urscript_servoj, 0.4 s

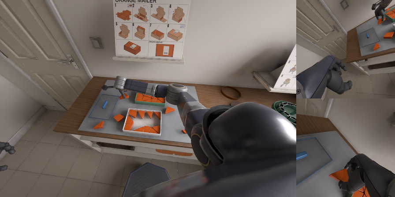R joints 18 66 -79 64 30 -71 66, 652 -107 97, 0 0 -100, 96 -27 0, 25, tips 15 18 124, 14 72 125, 6 44 65, -9 40 58, -21 41 53. L joints 104 85 -77 117 89 -66 3, 382 381 264, 0 0 -100, -99 17 0, 21, tips 15 -22 124, 15 -72 125, 6 -43 74, -10 -40 66, -21 -39 59. Torso joints 662. Base. Head -27 50. Camera 102 -34 669, 57 -30 -77, -46 -89 0
servoj([0.3145, 1.1472, -1.3867, 1.1135, 0.5289, -1.2344, 1.1463]) # right
rq_move(188) # right
set_thumb([0.015, 0.018, 0.124]) # right
set_index([0.014, 0.072, 0.125]) # right
set_middle([0.006, 0.044, 0.065]) # right
set_ring([-0.009, 0.040, 0.058]) # right
set_little([-0.021, 0.041, 0.053]) # right
servoj([1.8150, 1.4861, -1.3493, 2.0375, 1.5607, -1.1597, 0.0456]) # left
rq_move(199) # left
set_thumb([0.015, -0.022, 0.124]) # left
set_index([0.015, -0.072, 0.125]) # left
set_middle([0.006, -0.043, 0.074]) # left
set_ring([-0.010, -0.040, 0.066]) # left
set_little([-0.021, -0.039, 0.059]) # left
set_torso([0.662])
set_base([0.000, 0.000, 0.0000])
set_head([-0.4763, 0.8718])

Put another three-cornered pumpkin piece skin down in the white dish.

servoj([0.3850, 1.1296, -1.4020, 1.1998, 0.5411, -1.2095, 1.0789]) # right
rq_move(227) # right
set_thumb([0.016, 0.030, 0.123]) # right
set_index([0.016, 0.061, 0.123]) # right
set_middle([0.006, 0.045, 0.063]) # right
set_ring([-0.010, 0.041, 0.057]) # right
set_little([-0.022, 0.042, 0.051]) # right
servoj([1.8160, 1.4864, -1.3489, 2.0389, 1.5607, -1.1598, 0.0462]) # left
rq_move(200) # left
set_ring([-0.010, -0.040, 0.065]) # left
set_little([-0.021, -0.039, 0.060]) # left
set_base([0.000, 0.000, 0.0001])
